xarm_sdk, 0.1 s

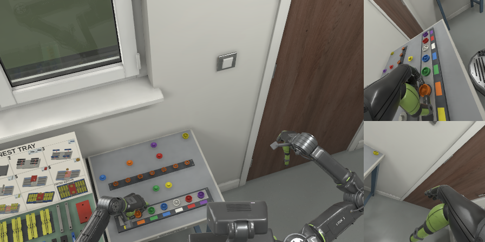R 451 -279 1039, 0 0 -100, 100 0 0, 96, tips 15 -12 123, 21 106 124, 4 106 125, -13 107 122, -28 104 102. L 327 323 819, 1 -2 -100, -58 82 -2, 16, tips 17 -22 107, 18 -62 108, 7 -45 67, -10 -41 60, -22 -40 53. Base. Camera -444 207 2406, 62 -5 -78, -8 -100 0
right.set_servo_cartesian([451.0, -279.0, 1039.1, -179.9, 0.0, 89.9])
right.set_gripper_position(850)
right.move_thumb(15.0, -12.0, 123.1)
right.move_index(21.1, 105.7, 124.2)
right.move_middle(4.0, 106.3, 125.3)
right.move_ring(-12.5, 106.7, 121.6)
right.move_little(-28.1, 104.4, 102.2)
left.set_servo_cartesian([327.4, 323.0, 818.5, -178.8, -0.5, -144.9])
left.set_gripper_position(146)
left.move_thumb(16.7, -21.9, 107.0)
left.move_index(17.8, -62.1, 108.2)
left.move_middle(6.7, -44.5, 66.8)
left.move_ring(-9.9, -41.2, 59.7)
left.move_little(-21.6, -40.4, 53.5)
base.move(0.0, 0.0, 0.0)

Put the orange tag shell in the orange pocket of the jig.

right.set_servo_cartesian([451.0, -278.9, 1039.1, -179.9, -0.1, 89.9])
left.set_servo_cartesian([327.7, 322.2, 817.1, -178.8, -0.5, -144.9])
left.set_gripper_position(10)
left.move_thumb(17.0, -23.6, 105.8)
left.move_index(19.2, -57.2, 106.2)
left.move_middle(6.7, -44.6, 66.7)
left.move_ring(-10.0, -40.9, 60.2)
left.move_little(-21.3, -40.4, 53.4)
